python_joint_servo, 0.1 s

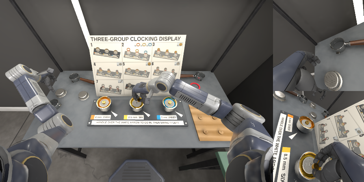R joints 36 58 -87 96 58 -58 0, 472 -13 94, 0 0 -100, 54 84 0, 10, tips 15 32 124, 24 58 125, 6 56 125, -10 43 56, -22 42 51. L joints 31 47 14 58 4 -70 -24, 583 535 90, 0 0 -100, -94 -34 0, 75, tips 15 -2 124, 24 -92 125, 6 -92 125, -10 -40 66, -21 -40 59. Torso joints 663. Base. Head 0 53. Camera 109 2 658, 60 0 -80, 0 -100 0
right.servo_j([0.634, 1.009, -1.524, 1.669, 1.016, -1.018, -0.008])
right.gripper.move(0.010)
right.move_thumb(0.015, 0.032, 0.124)
right.move_index(0.024, 0.058, 0.125)
right.move_middle(0.006, 0.056, 0.125)
right.move_ring(-0.010, 0.043, 0.056)
right.move_little(-0.022, 0.042, 0.051)
left.servo_j([0.541, 0.826, 0.239, 1.006, 0.079, -1.217, -0.417])
left.gripper.move(0.075)
left.move_thumb(0.015, -0.002, 0.124)
left.move_index(0.024, -0.092, 0.125)
left.move_middle(0.006, -0.092, 0.125)
left.move_ring(-0.010, -0.040, 0.066)
left.move_little(-0.021, -0.040, 0.059)
torso.move(0.663)
base.move(0.000, 0.000, 0.000)
head.move(0.000, 0.925)

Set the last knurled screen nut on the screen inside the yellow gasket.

right.servo_j([0.604, 1.001, -1.526, 1.638, 1.032, -0.990, -0.057])
right.gripper.move(0.000)
right.move_thumb(0.016, 0.048, 0.119)
right.move_index(0.022, 0.049, 0.122)
right.move_middle(0.006, 0.049, 0.121)
right.move_ring(-0.011, 0.043, 0.056)
right.move_little(-0.021, 0.041, 0.052)
left.move_little(-0.021, -0.040, 0.060)
